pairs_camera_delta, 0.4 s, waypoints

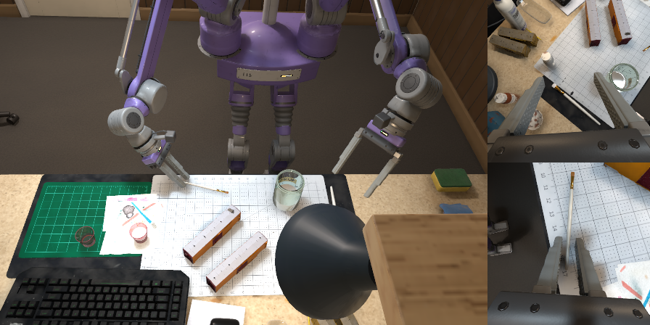R -175 50 1092, 52 64 56, -26 75 -61, 20. L 249 41 861, -47 81 35, -69 -58 42, 78. Camera 916, 5 -62 -78

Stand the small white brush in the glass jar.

R: position x=+0 y=+1 z=+1 rotation rx=+0.2 ry=+0.2 rz=-0.1 grip=-20 | L: position x=+0 y=+0 z=+0
